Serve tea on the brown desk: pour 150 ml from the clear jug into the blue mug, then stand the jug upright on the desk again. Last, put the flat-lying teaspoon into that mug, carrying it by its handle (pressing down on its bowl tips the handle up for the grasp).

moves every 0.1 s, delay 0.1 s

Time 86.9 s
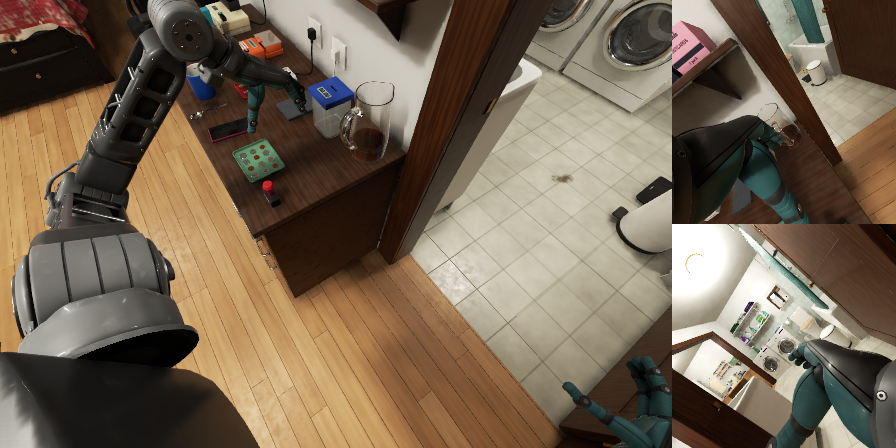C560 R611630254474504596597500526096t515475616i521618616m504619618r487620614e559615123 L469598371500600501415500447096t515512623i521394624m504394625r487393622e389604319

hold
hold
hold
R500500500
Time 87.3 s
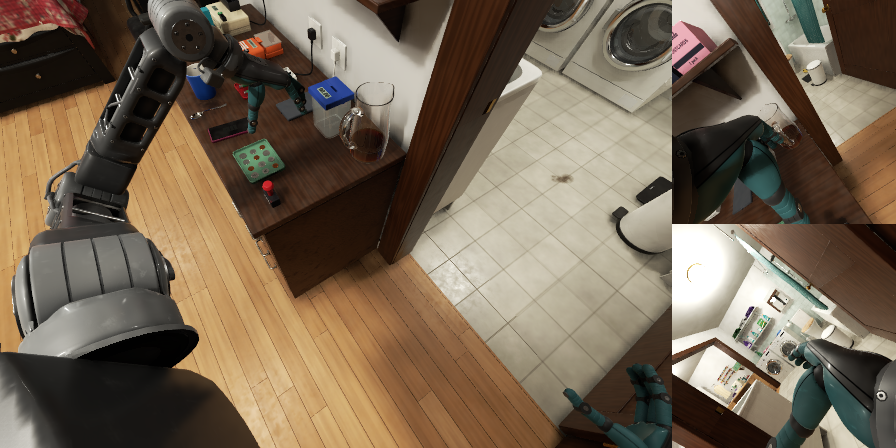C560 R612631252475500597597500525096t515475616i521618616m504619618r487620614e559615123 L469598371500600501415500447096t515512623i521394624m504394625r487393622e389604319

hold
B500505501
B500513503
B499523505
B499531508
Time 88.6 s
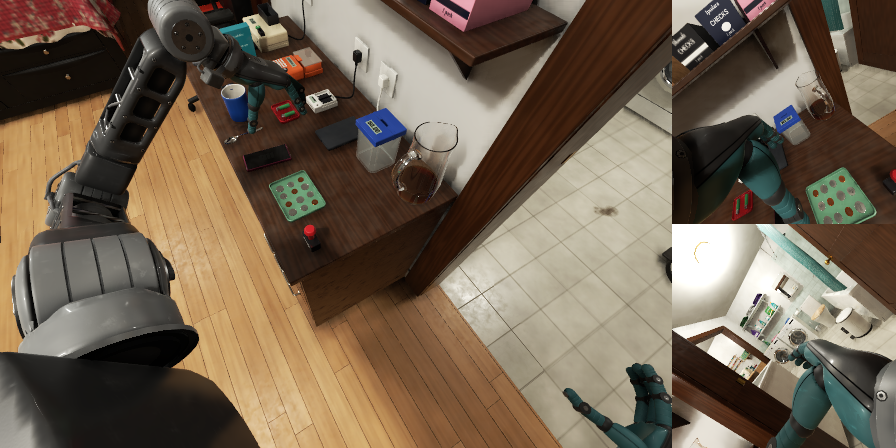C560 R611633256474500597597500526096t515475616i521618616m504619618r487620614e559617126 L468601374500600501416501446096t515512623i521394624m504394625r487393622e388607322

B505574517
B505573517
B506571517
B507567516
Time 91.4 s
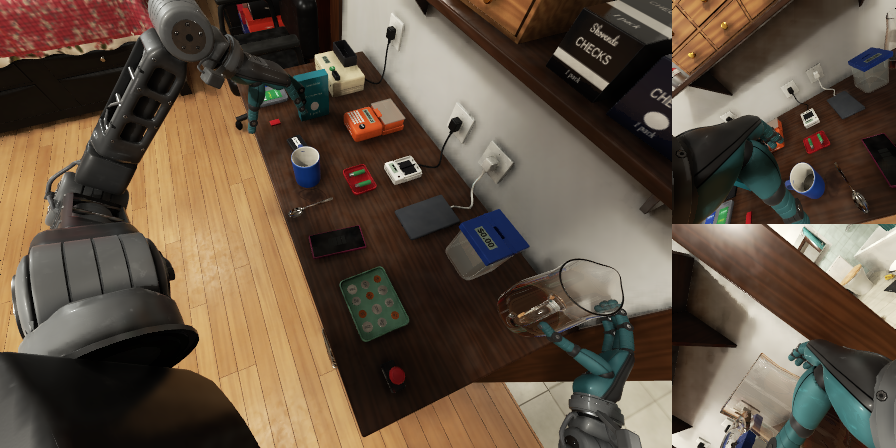C560 R606631284473500596596500527096t515475616i521618616m504619618r487620614e557628150 L465599375500600501415500447096t515512623i521394624m504394625r487393622e385605322

R495500518
R498500509
R499500503
hold
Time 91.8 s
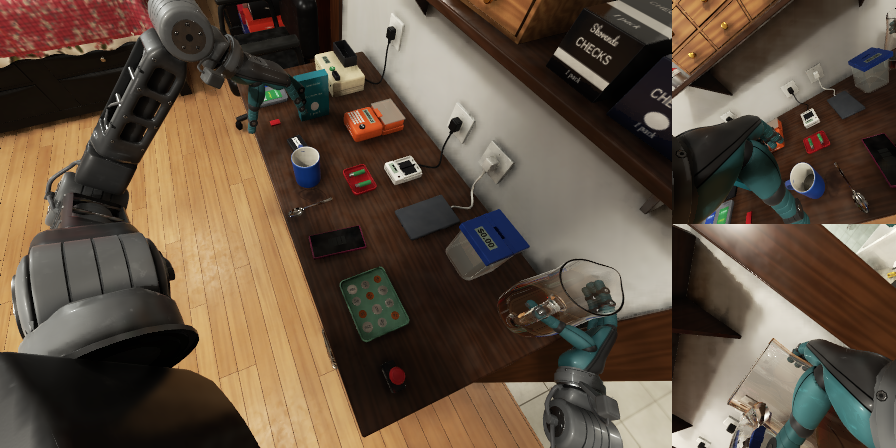C560 R609632288474500597597500526096t515475616i521618616m504619618r487620614e559633154 L471600372500600501415500447096t515512623i521394624m504394625r487393622e391606320

hold
Rt500502501i500496503m500495503r500495503
Rt500505503
Ri500495503m500495503r500496503
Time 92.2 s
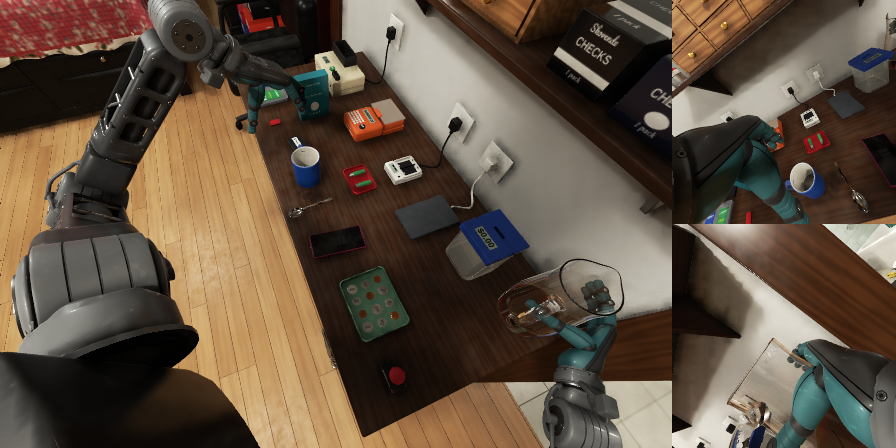C560 R604631292474500596596500526096t515475616i521618617m504618618r487619614e555631158 L465599375500600501415500447096t515512623i521394624m504394625r487393622e385605322

Ri500494503m500496503r500496503
Rt500502501i500495503m500496503r500496503
Rt500502501m500496503r500495503
Ri500498502m500495503r500495503
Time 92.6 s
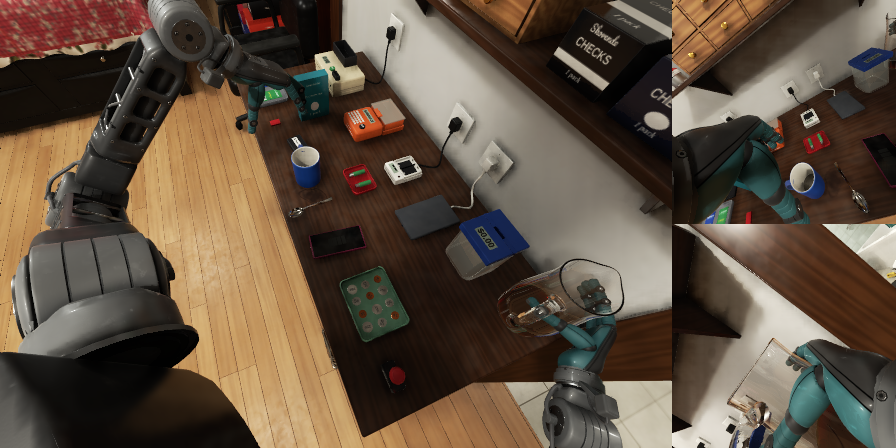C560 R604631292474500596596500526096t515481619i521611621m504611623r488612619e555631158 L465599375500600501415500447096t515512623i521394624m504394625r487393622e385605322

Rt500502501i500501499m500494502r500495502
Rt500504502i500500499m500494501r500494501
Rt500504503i500499500m500494501r500495501
Rt500504502i500500499m500495500r500494500
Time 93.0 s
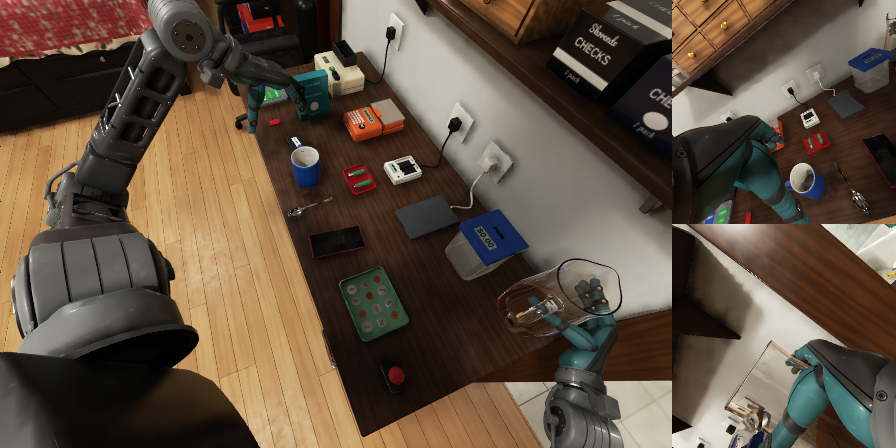C560 R604631292474500596596500526096t515484621i521611622m504604625r488605621e555631158 L465599375500600501415501447096t515512623i521394624m504394625r487393622e385605322

Rt500504502i500501499m500495500r500499500
Rt500507502i500491503m500499500r500499500
Rt500520504i499484505m500496500r500496501
Rt501534505i499478506m500491501r500494502
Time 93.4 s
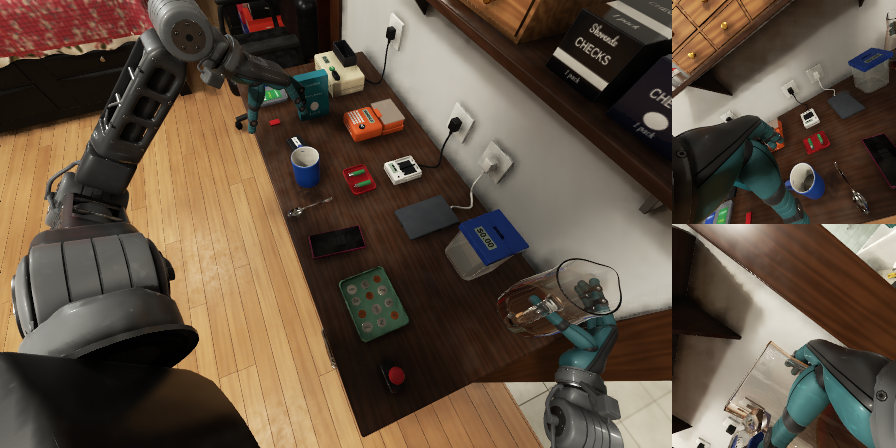C560 R604631292474500596596500526096t515485622i522609623m504602625r488604621e555631158 L465599375500600501415501447096t515512623i521394624m504394625r487393622e385605322

Rt501538504i499478506m500489501r500493501
Rr500494501
hold
Ri499481504r500493501
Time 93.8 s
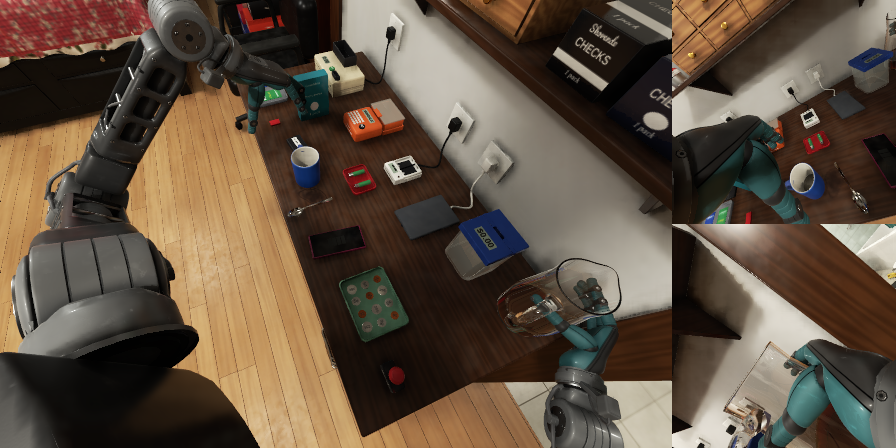C560 R604631292474500596596500526096t515489623i522606624m504601626r488603621e555631158 L465599375500600501415501447096t515512623i521394624m504394625r487393622e385605322

hold
hold
R496492501
R494482500t499533502m500487500r500491502
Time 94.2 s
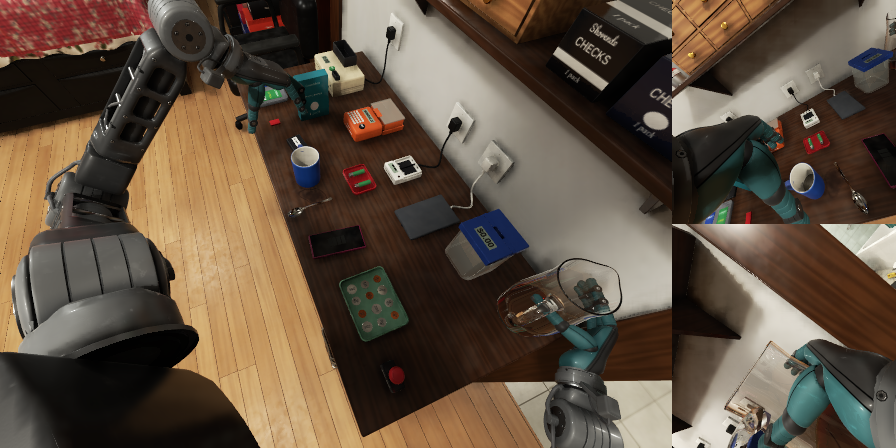C560 R604631292474500596596500526096t516490623i521605624m504602626r487604621e555631158 L465599375500600501415500447096t515512623i521394624m504394625r487393622e385605322

R491468500501499500500
R489458498501498500500t506532503i500483504r501489502
R480457497501495500500
R468466494500491500500t508531503
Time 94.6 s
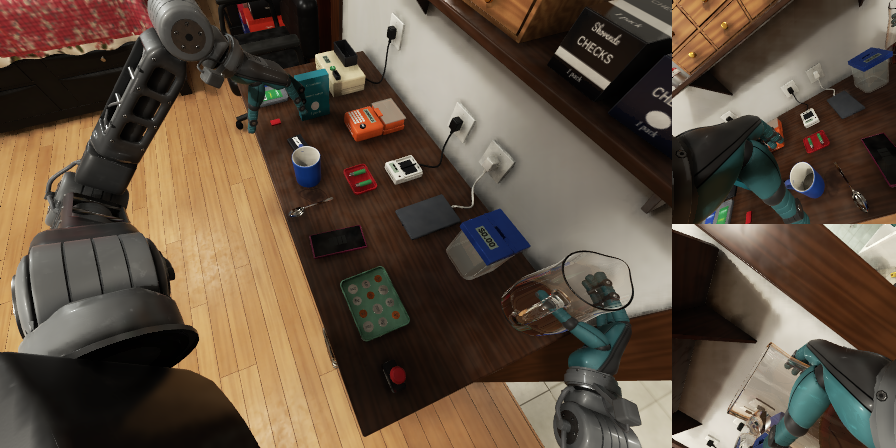C560 R600619291472500596596500528096t511491623i520605624m503603625r487605621e554632157 L465599375500600501415500447096t515512623i521394624m504394625r487393622e385605322

R459475492500488500500
R457480491500487500500
R455483492500486500500
R454484492500486500500
